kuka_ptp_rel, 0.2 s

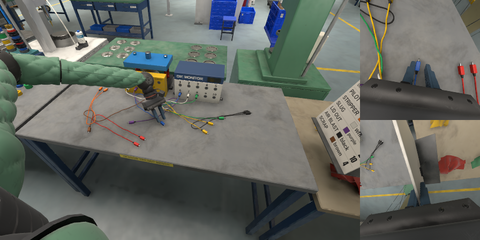R joints 106 66 -97 95 -72 92 22, 775 -478 380, -3 20 -98, 13 -97 -20, 4. L joints 88 59 -113 97 119 -64 -94, 710 337 42, -25 -44 -86, -87 49 0, 25. Torso joints 770. Base. Head 19 45. Camera 142 26 671, 67 24 -71, 33 -94 0

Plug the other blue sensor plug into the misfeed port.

R: PTP_REL {A1 -0.02, A2 -0.05, A3 -0.01, A4 -0.06, A5 0.00, A6 0.00, A7 -0.02}
R: GRIP(0.0)
L: PTP_REL {A1 -0.02, A2 -0.03, A3 0.01, A4 -0.06, A5 0.03, A6 -0.02, A7 -0.03}
